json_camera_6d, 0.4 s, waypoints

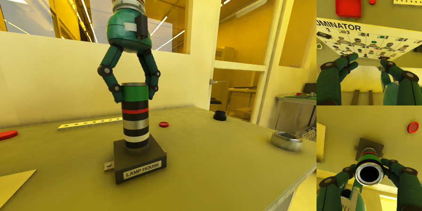R -53 -27 235, 1 97 22, 72 -16 67, 53, tips 0 -36 145, 12 33 147, -12 34 147. L -404 -110 -20, -10 90 43, 92 -9 39, 51, tips 0 35 145, 12 -33 146, -12 -34 146. Base. Camera 194, 0 -98 -22
{"right": {"position": [-0.053, -0.027, 0.235], "rotation": [-0.689, -0.155, 0.708, 0.725, -0.161, 0.670], "gripper": 0.053, "thumb": [0.000, -0.036, 0.145], "index": [0.012, 0.033, 0.147], "middle": [-0.012, 0.034, 0.147]}, "left": {"position": [-0.404, -0.110, -0.020], "rotation": [-0.391, -0.428, 0.815, 0.915, -0.089, 0.392], "gripper": 0.051, "thumb": [0.000, 0.035, 0.145], "index": [0.012, -0.033, 0.146], "middle": [-0.012, -0.034, 0.146]}, "base": [0.000, 0.000, 0.000]}

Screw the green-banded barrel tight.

{"right": {"position": [-0.054, -0.028, 0.236], "rotation": [-0.888, -0.098, 0.450, 0.460, -0.205, 0.864], "gripper": 0.061, "thumb": [0.000, -0.040, 0.145], "index": [0.012, 0.037, 0.147], "middle": [-0.012, 0.038, 0.147]}, "left": {"position": [-0.405, -0.110, -0.019], "rotation": [-0.391, -0.428, 0.815, 0.915, -0.089, 0.392], "gripper": 0.052, "thumb": [0.000, 0.035, 0.145], "index": [0.012, -0.034, 0.146], "middle": [-0.012, -0.035, 0.146]}, "base": [0.000, 0.000, 0.000]}
